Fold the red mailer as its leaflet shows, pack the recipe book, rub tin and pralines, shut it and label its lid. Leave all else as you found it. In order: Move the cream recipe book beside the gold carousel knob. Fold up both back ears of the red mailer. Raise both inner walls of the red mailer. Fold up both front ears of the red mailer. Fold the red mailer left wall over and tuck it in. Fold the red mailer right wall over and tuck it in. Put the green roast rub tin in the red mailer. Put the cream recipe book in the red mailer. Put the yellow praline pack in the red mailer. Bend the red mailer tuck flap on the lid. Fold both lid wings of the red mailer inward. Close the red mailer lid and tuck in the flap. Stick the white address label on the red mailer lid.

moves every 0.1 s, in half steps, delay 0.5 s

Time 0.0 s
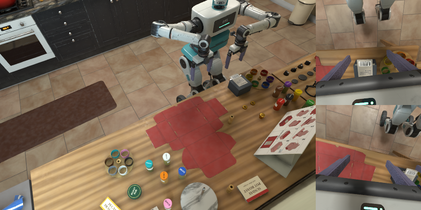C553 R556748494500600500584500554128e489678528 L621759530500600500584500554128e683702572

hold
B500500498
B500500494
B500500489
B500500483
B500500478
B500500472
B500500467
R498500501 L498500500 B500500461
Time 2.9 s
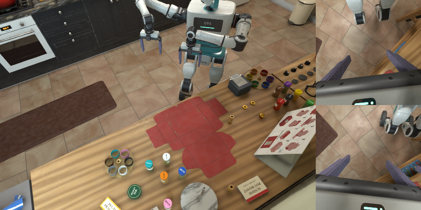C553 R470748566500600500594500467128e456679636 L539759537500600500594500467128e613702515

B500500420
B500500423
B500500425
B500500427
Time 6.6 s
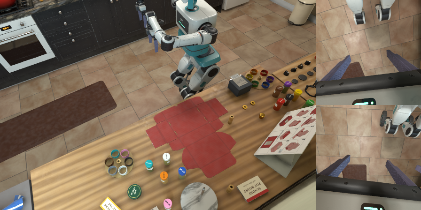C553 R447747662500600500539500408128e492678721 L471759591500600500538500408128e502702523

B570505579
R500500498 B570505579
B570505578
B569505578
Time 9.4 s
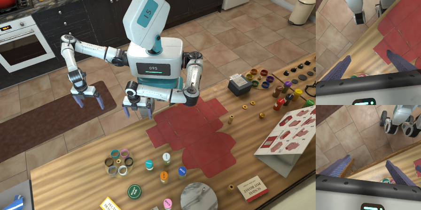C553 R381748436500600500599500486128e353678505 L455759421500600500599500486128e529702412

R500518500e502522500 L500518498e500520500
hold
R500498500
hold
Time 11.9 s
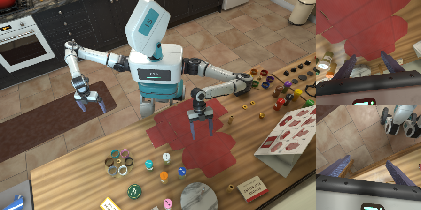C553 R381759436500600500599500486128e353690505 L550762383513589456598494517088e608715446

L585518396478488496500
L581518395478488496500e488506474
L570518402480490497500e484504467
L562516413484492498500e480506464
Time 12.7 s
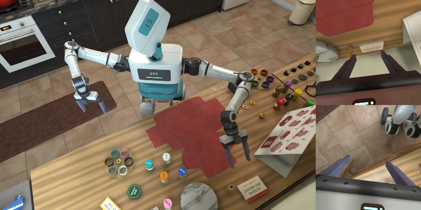C553 R381759436500600500599500486128e353689505 L594767343527571436593498538088e612721452

hold
R500496500 L498498500
R500486500e500486502 L498486500e500486500
R500470500e500470502 L498468500e500468500
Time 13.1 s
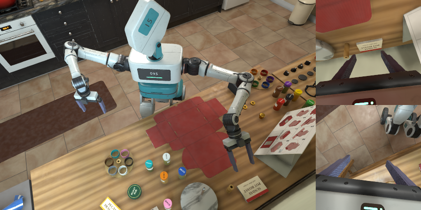C553 R381759436500600500599500486128e353689505 L596767342528571435592498538088e612721452

R500458500e500460500 L500458500e500460500
R500454500e500458500 L500456500e500460500
R500458500e500458500 L500460500e500460500
R500472500e498466500 L500472500e500464500
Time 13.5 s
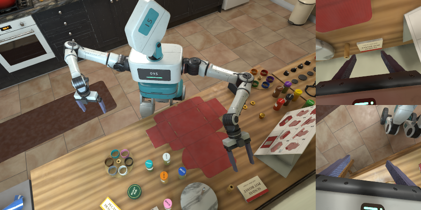C553 R381758436500600500599500486128e353689505 L595766342528571435592498538088e612721452

Re498484500
R500500500
hold
hold
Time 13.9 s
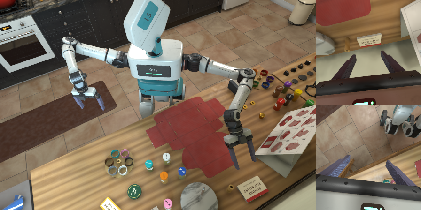C553 R381749436500600500599500486128e353681505 L595757342528571435593498538088e612713452

hold
L519520468496498499500
L535542437492498498500
L540554426492498498500
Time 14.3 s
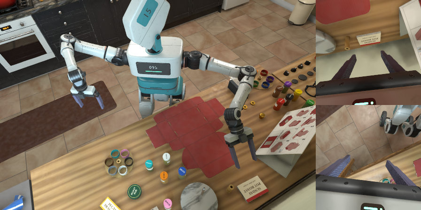C553 R381747436500600500599500486128e353677505 L595755342528571435592498538088e612709452

L542552426492498498500
L542550426490498498500
L541550428490498498500
L539554429492498498500
L536560433494498499500
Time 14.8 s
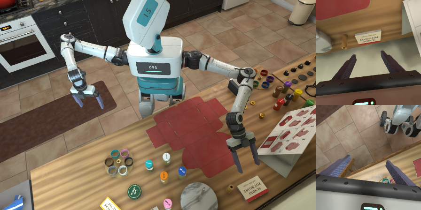C553 R381747436500600500599500486128e353677505 L599759335529569434592499539088e610710448

L528564447
L519566466
L511556480
L506542491
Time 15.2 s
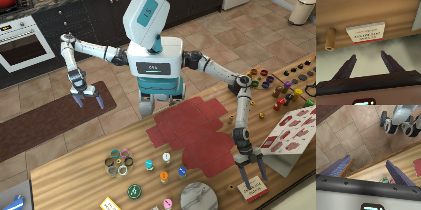C553 R381747436500600500599500486128e353677505 L608770318531565430591500540088e602715438

L500524502
L495508511
L497502520500492498500
L497502528500482500500
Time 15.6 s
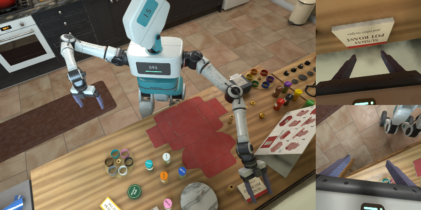C553 R381747436500600500599500486128e353677505 L614784307532563429591501541088e590723428

L493502535500476500500
L492502541502474500500
L489502543502472500500
L489502545500472500500
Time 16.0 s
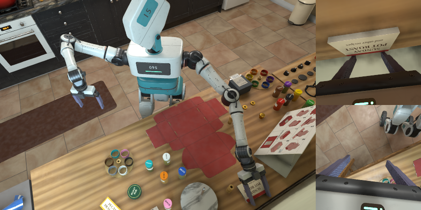C553 R381747436500600500599500486128e353677505 L614790307532563429591500541088e587726427

L485502542500472500500
L484502537500474500500
L484502531501478502500
L487498526501482502500
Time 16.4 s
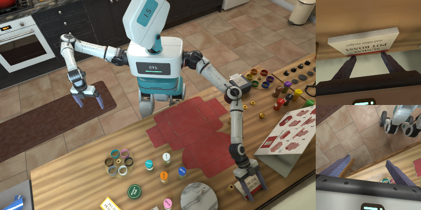C553 R381747436500600500599500486128e353677505 L613790314543563435583500555088e591725429

L493484513
L495468503500496500500
L499466506501496504500
L495472511499490512500
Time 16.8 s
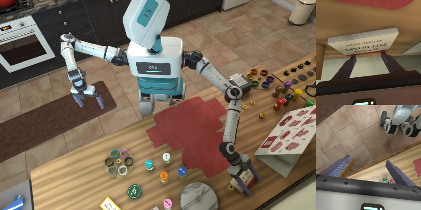C553 R381747436500600500599500486128e353677505 L610790323556562445570500571088e591725429

L494476515496474530500
L490476514496462547524
L490474514496456555500
L490476514494454556500
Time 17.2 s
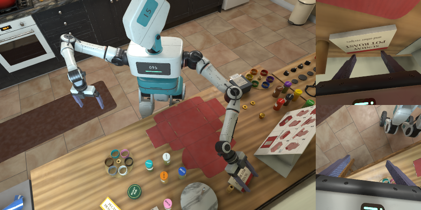C553 R381747436500600500599500486128e353677505 L608786327560563450563500577088e591723429

L490478514494454556500
L490478514496454555500
L488478514496454555500
L484480514494454554500
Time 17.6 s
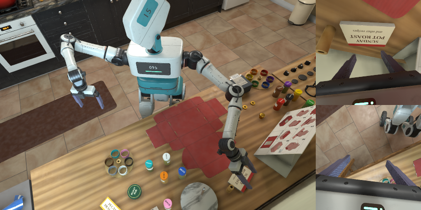C553 R381747436500600500599500486128e353677505 L607780330553574459547514587088e592720429

L482482512494454554500
L481484512494454554500
L477490509494454554500
L478494507494456554500
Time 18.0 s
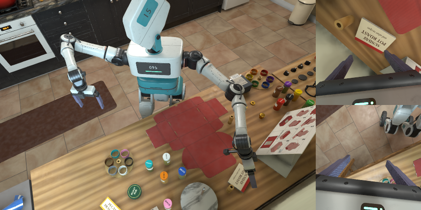C553 R381747436500600500599500486128e353677505 L604775333529591471504529596112e591716427

L483498504494456556500
L489498501495458552500
L496498501498474531500
L498500500499492510500
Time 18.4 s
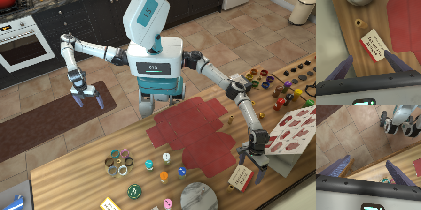C553 R381747436500600500599500486128e353677505 L600771336499596472458525588112e592715428

hold
hold
hold
hold
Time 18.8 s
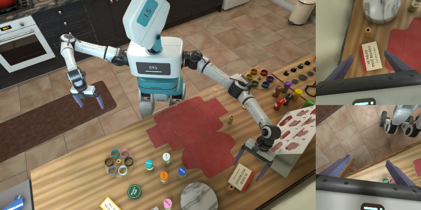C553 R381747436500600500599500486128e353677505 L596770337471588463425503567112e598719434

L499534498
L499568496
L499582496
L501574496
L500558498
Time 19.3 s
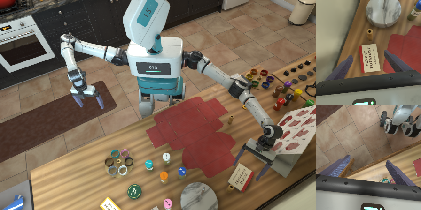C553 R381747436500600500599500486128e353677505 L596770337468587462423499564112e598719434

L500540500
L500522500
hold
hold
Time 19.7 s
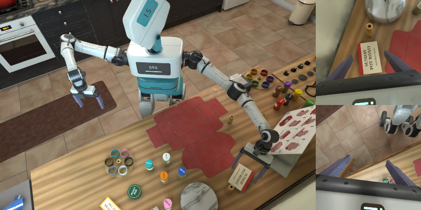C553 R381747436500600500599500486128e353677505 L596782336468587462423499564112e596723434

L500498500500500500475
hold
hold
hold
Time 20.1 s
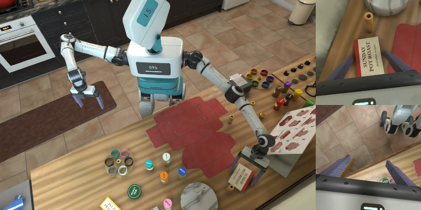C553 R381747436500600500599500486128e353677505 L596791336468587462423499564112e594727432

hold
hold
L500492500
L497454503500500500496
L494412509498498500500
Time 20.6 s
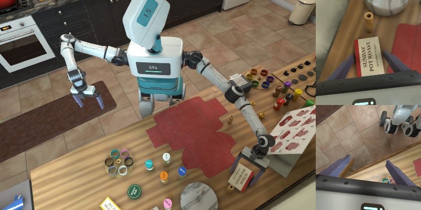C553 R381747436500600500599500486128e353677505 L596791336468587462423499564095e594727432

L485396517500492500500
L474400522500486500500
L452414527500476500500
L433432535500468502500
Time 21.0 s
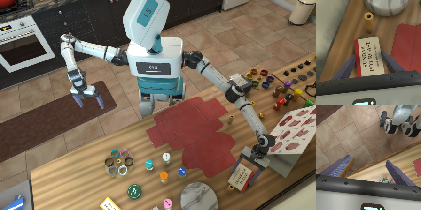C553 R381747436500600500599500486128e353677505 L596790336468587462423499564090e594727432

L422456538500466502500
L423474534501466502500
L437486527501466502500
L456492520501470502500
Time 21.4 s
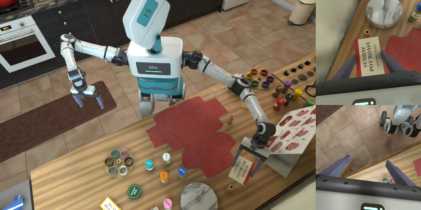C553 R381747436500600500599500486128e353677505 L592768340473587459418501557090e603721440

L477496511500482502500
L491498502500494502500
hold
hold
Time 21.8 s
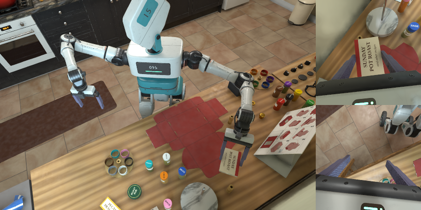C553 R381747436500600500599500486128e353677505 L576759347484587453406501533090e609718448

hold
B498500507
B494500519
L504500501 B491500532
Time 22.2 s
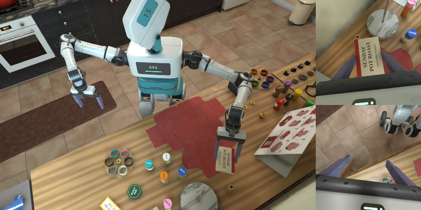C553 R381747436500600500599500486128e353677505 L571759349489587452402500522090e609718449

R502498500 L503498503 B487499544
L503500503 B484499554
R500500500 B482499562
R502500500 L501498502500498500500 B480499569
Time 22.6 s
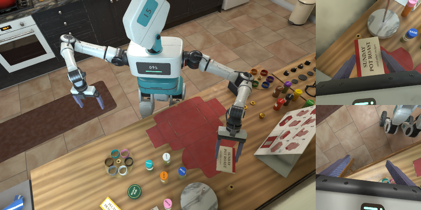C553 R382747435500600500599500488128e353677505 L574759351490587452402500521090e610718450

B479499573
R500500500 B478499574
B479498572
B480498568
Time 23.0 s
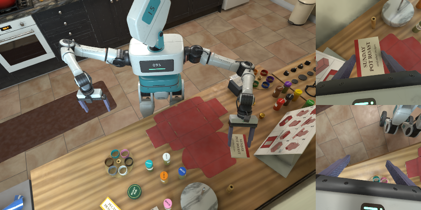C553 R395747427500600500600500502128e355676493 L596759372497587450400500506090e617718472

B482499562
B484499554
B487499545
R498500500 L499500498 B491500533
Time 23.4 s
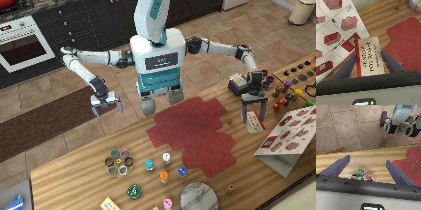C553 R416747418500600500597500524128e362676474 L625759410508587451401500483090e622718511

B495500520
R498502500 L499500496
hold
R498500500
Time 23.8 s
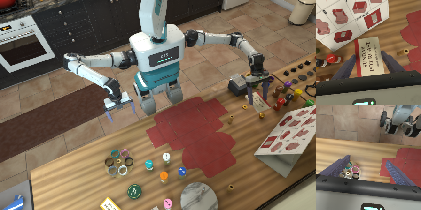C553 R434746415500600500591500542128e372676459 L641759445517587453406500465090e619718546

L500500500500502500500
hold
hold
hold
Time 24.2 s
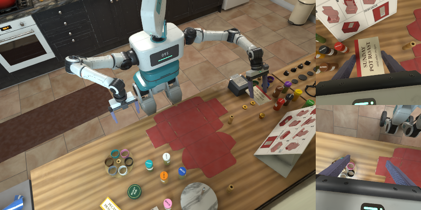C553 R439747414500600500589500546128e376676454 L644759454519587454408500461090e617718557

hold
R498500500500502498500
R494502499501506496500
R492502498503508495500
R490504498504510493500e490512508
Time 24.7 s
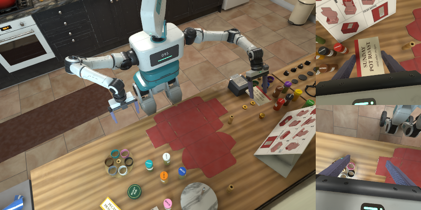C553 R439747414500600500589500546128e375677454 L644759454519587454408500461090e617718557

R490506498506514491500e485516511
R490506499507516489500e481528510
R492510500508518485500e481536510
R494512499510518484500e482540508
R498514500513518483500e482546506
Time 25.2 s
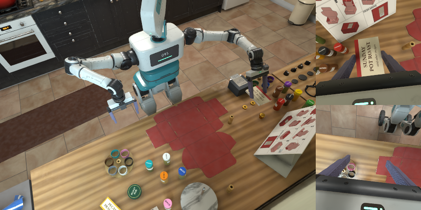C553 R438747414503600501590497543128e373679455 L644759454519587454408500461090e617718557

R503518503515518481500
R512520503518516480500e488556499
R522522504518514480500e497562489
R531522506520512480500e500562485
